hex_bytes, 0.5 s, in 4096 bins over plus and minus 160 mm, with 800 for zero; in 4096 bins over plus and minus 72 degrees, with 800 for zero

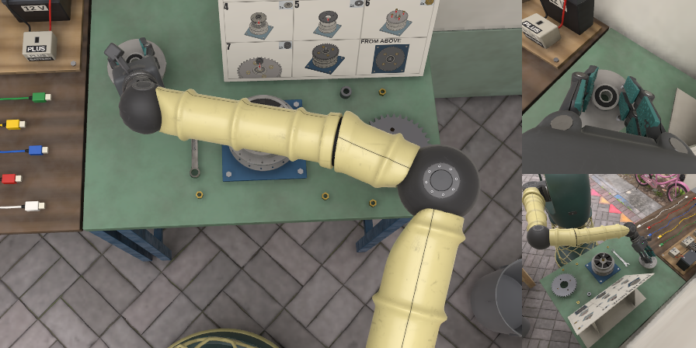R -256 1032 518, -27 64 72, 93 0 36, 46. Camera 1115, 0 97 26, 100 0 0

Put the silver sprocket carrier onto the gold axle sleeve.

7D6B472C47757F987CACA
